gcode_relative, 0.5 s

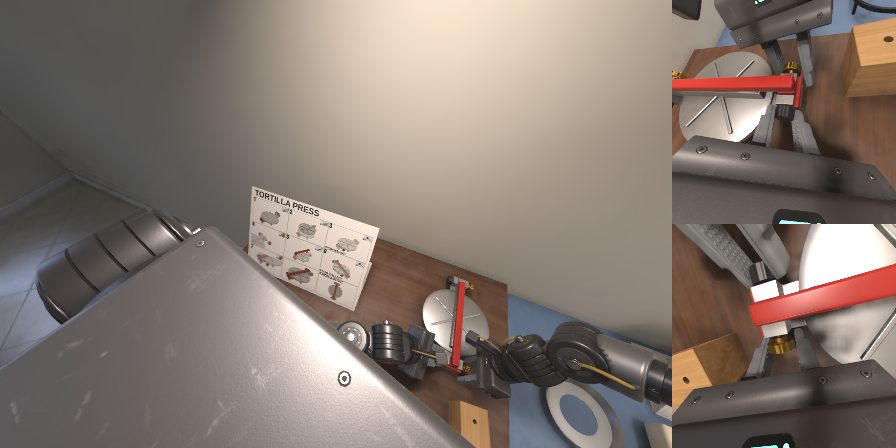R 374 -187 21, -19 22 -96, 96 24 -14, 30. L 357 -109 49, 45 -62 -64, -89 -22 -41, 25. Base. Camera 110 46 748, 49 38 -78, 62 -79 0

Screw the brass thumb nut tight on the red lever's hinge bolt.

T1 G91 G1 X-3.0 Y-0.3 Z27.8
T2 G91 G1 X0.0 Y0.0 Z0.0 A0.0 B0.0 C0.0 S0.0
M100 (base) -0.2 0.0 0.0
